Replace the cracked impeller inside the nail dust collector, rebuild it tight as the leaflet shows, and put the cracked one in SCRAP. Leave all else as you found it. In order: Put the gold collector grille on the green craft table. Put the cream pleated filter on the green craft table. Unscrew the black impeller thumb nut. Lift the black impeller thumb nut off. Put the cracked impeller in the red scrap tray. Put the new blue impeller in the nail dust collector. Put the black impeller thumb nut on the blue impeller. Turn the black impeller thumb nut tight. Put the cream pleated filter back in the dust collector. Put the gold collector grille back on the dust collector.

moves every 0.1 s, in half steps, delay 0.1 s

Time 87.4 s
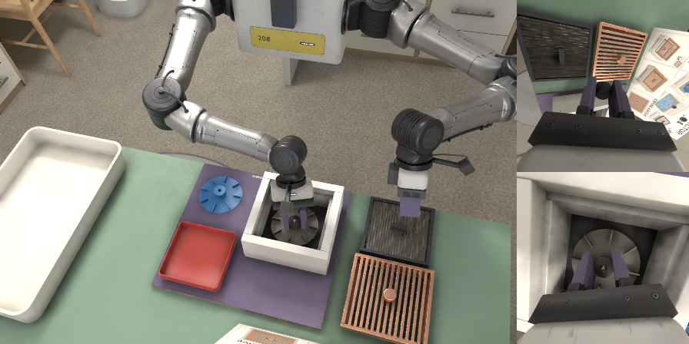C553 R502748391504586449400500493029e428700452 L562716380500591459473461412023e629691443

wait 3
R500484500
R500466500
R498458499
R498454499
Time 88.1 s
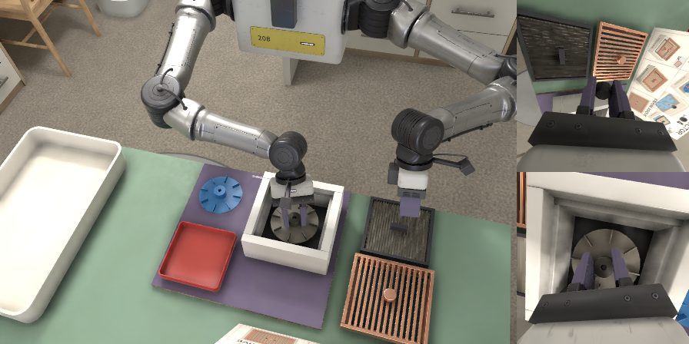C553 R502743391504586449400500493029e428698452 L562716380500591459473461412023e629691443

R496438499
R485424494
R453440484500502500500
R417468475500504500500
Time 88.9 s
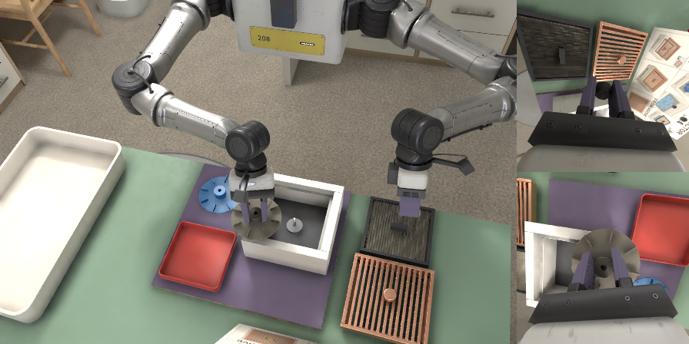C553 R478727384502586449400500497029e413689456 L562716380500591459473461412023e629691443

R398500470499506502500e452500525
R400502471500506500500e457504524
R402510471500506500500e462502522
R409524474
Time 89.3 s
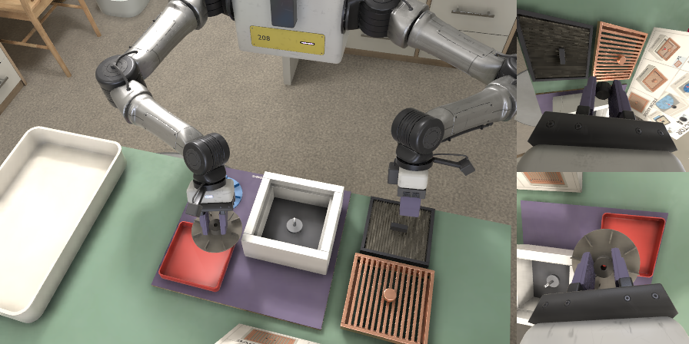C553 R455727378499586449400500502029e403689462 L562716380500591459473461412023e629690443

R440552484500502500500
R472576494
R494570498
R500544500
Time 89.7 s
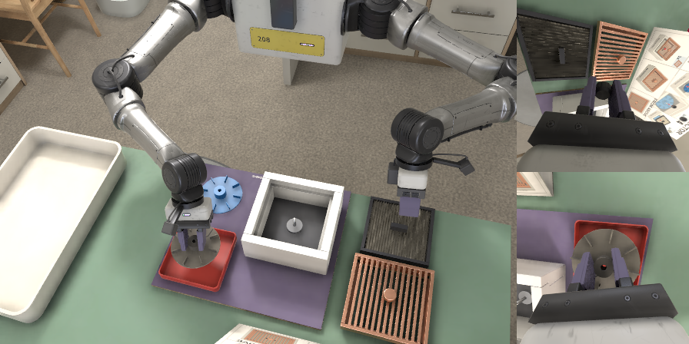C553 R444740375498586450400500503029e398695465 L562716380500591459473461412023e629691443

R500520500
hold
R500502500
hold
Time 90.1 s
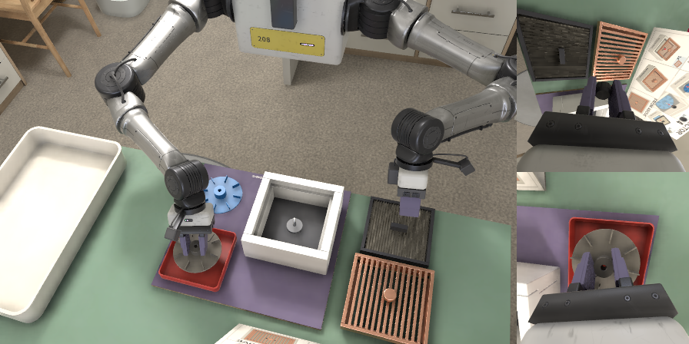C553 R444744375498586449400500503029e398698465 L562716380500591459473461412023e629691443

hold
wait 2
R500518500
R498536499
R498538499
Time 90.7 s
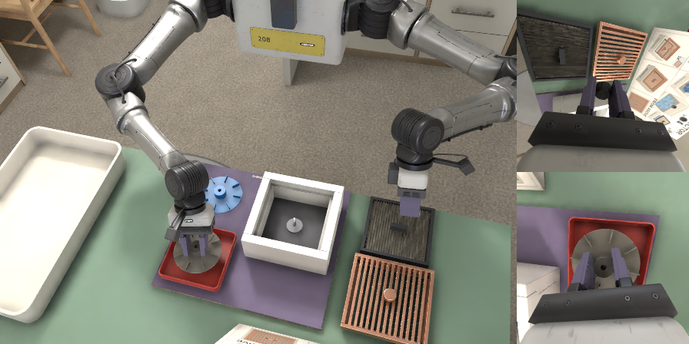C553 R444746375498586450400500503029e399699465 L562716380500591459473461412023e629691443

R500528500
R499520502
R500514500498502499517
hold
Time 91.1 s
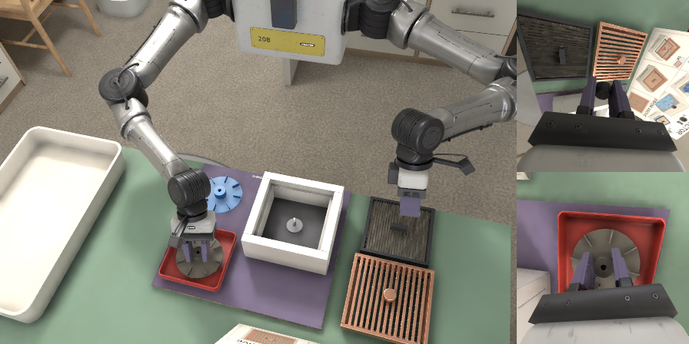C553 R444752375498586450400500503029e399703465 L563716380500591459473461412023e629691443

R500504500500500500500
hold
hold
hold
